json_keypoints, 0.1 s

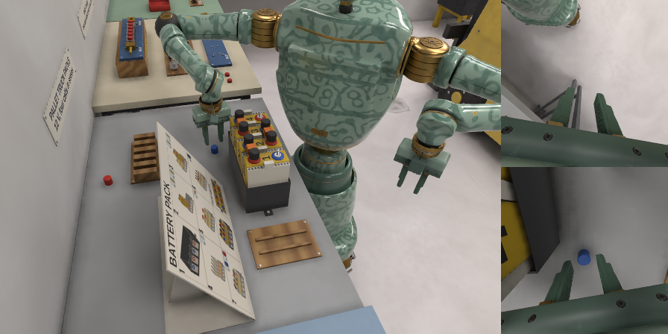R 367 -292 62, 1 0 -100, 76 -65 0, 36. L 364 300 117, 0 0 -100, 17 99 0, 32. Base. Camera 1128 207 772, -66 -32 -68, -44 90 1
{"right": {"points": [365.8, -292.3, 181.7, 345.2, -274.1, 61.5, 387.9, -310.6, 61.8]}, "left": {"points": [364.0, 300.5, 237.5, 368.6, 326.0, 117.5, 359.9, 274.8, 117.5]}, "base": [0.0, 0.0, 0.000]}

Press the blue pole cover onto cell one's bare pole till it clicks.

{"right": {"points": [366.3, -292.1, 180.6, 345.6, -273.9, 60.5, 388.4, -310.4, 60.7]}, "left": {"points": [363.9, 300.6, 237.4, 368.5, 326.1, 117.4, 359.8, 274.9, 117.4]}}
